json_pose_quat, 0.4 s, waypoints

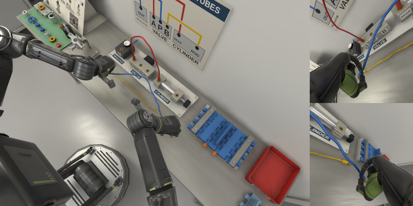R 517 -241 90, -11 -24 -96, 93 -36 -2, 2, tips 17 35 106, 20 57 108, 7 45 62, -10 43 56, -22 42 51. L 528 164 89, -7 25 -97, -98 -21 2, 2, tips 18 -34 106, 21 -57 108, 7 -45 63, -10 -43 56, -22 -42 51. Base. Camera 363 -298 789, 28 25 -93, 69 -73 1
{"right": {"position": [0.517, -0.241, 0.090], "rotation": [0.069, 0.815, 0.563, -0.116], "gripper": 0.002, "thumb": [0.017, 0.035, 0.106], "index": [0.020, 0.057, 0.108], "middle": [0.007, 0.045, 0.062], "ring": [-0.010, 0.043, 0.056], "little": [-0.022, 0.042, 0.051]}, "left": {"position": [0.528, 0.164, 0.089], "rotation": [0.074, -0.772, 0.622, 0.106], "gripper": 0.002, "thumb": [0.018, -0.034, 0.106], "index": [0.021, -0.057, 0.108], "middle": [0.007, -0.045, 0.063], "ring": [-0.010, -0.043, 0.056], "little": [-0.022, -0.042, 0.051]}, "base": [0.000, 0.000, 0.000]}

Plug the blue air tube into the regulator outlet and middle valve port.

{"right": {"position": [0.552, -0.155, 0.110], "rotation": [-0.002, 0.864, 0.503, -0.004], "gripper": 0.000, "thumb": [0.020, 0.053, 0.095], "index": [0.023, 0.039, 0.095]}, "left": {"position": [0.560, 0.194, 0.111], "rotation": [-0.007, -0.812, 0.583, 0.004], "gripper": 0.000, "thumb": [0.019, -0.045, 0.100], "index": [0.021, -0.047, 0.102], "middle": [0.007, -0.044, 0.063]}}
